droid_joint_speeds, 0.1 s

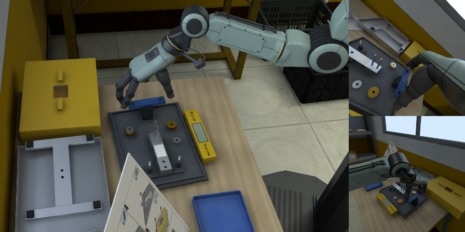R joints -3 9 91 16 -66 -27, 624 96 89, 0 0 -100, 89 46 0, 115, tips 19 -13 148, 31 124 150, 8 126 150, -13 48 79. Torso joints 779. Base. Camera 444 925 951, 8 -67 -74, -98 -20 8

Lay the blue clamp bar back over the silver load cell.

[0.00, -0.01, -0.10, 0.01, 0.10, -0.03, 0.07, 0.000, 0.037, 0.005, 0.000, -0.035, 0.001, 0.000, -0.036, 0.004, 0.000, 0.000, 0.000, 0.000, 0.000, 0.000, 0.00]
